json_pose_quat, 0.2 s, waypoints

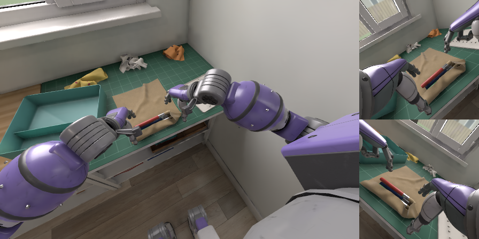R 458 -146 76, 6 11 -99, 96 26 8, 91, tips 15 -6 125, 23 100 126, 6 100 126, -10 40 66. L 441 28 77, 6 -15 -99, -99 12 -8, 90, tips 15 6 125, 24 -99 126, 6 -100 125, -10 -40 66. Base. Head -23 56. Camera 152 -28 498, 51 -22 -83, -40 -92 0
{"right": {"position": [0.458, -0.146, 0.076], "rotation": [0.010, -0.605, -0.794, -0.060], "gripper": 0.091, "thumb": [0.015, -0.006, 0.125], "index": [0.023, 0.100, 0.126], "middle": [0.006, 0.100, 0.126], "ring": [-0.010, 0.040, 0.066]}, "left": {"position": [0.441, 0.028, 0.077], "rotation": [0.026, 0.659, -0.748, 0.078], "gripper": 0.090, "thumb": [0.015, 0.006, 0.125], "index": [0.024, -0.099, 0.126], "middle": [0.006, -0.100, 0.125], "ring": [-0.010, -0.040, 0.066]}, "base": [0.000, 0.000, 0.000], "head": [-0.409, 0.983]}

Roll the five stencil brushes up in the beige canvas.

{"right": {"position": [0.458, -0.145, 0.077], "thumb": [0.014, -0.006, 0.124], "middle": [0.006, 0.100, 0.125]}, "left": {"position": [0.441, 0.028, 0.076], "thumb": [0.015, 0.005, 0.125], "index": [0.024, -0.098, 0.126], "middle": [0.006, -0.099, 0.125], "ring": [-0.010, -0.040, 0.065]}, "base": [0.002, 0.000, 0.000]}
